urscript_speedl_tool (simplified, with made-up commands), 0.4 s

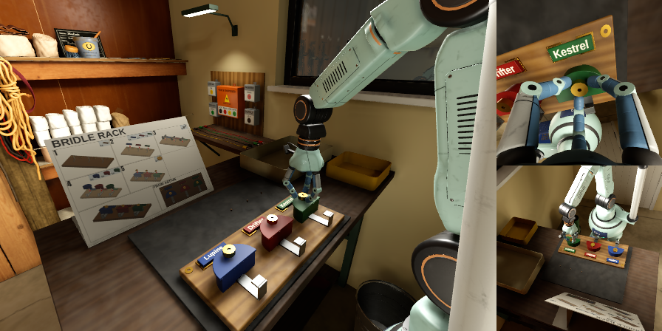R 165 355 592, 0 100 0, 100 0 0, 31, tips 0 -23 146, 20 12 146, -22 12 147. Base. Camera 446, 0 41 91, 100 0 0

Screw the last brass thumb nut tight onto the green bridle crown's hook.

speedl(in_tool([-0.003, 0.001, 0.000, 0.00, 0.00, -2.09]), a=5)
rq_move(195)
set_thumb([0.000, -0.003, 0.003])
set_index([0.003, 0.001, 0.000])
set_middle([-0.001, 0.003, 0.000])
set_base([0.000, 0.000, 0.000])
